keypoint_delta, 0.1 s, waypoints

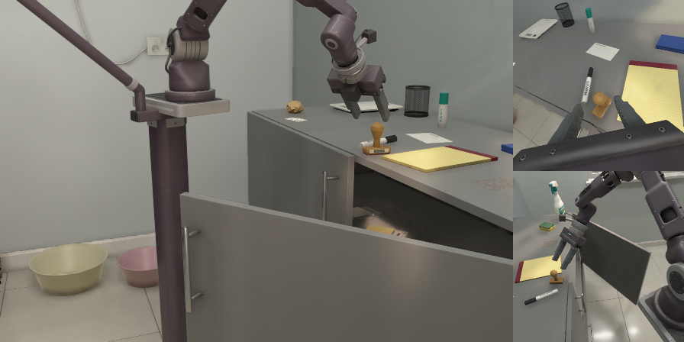R 261 205 1258, 41 71 58, 82 0 -57, 61. Camera 1168, 0 26 97, 100 1 0

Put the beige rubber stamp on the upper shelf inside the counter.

R520540530500500500500500500
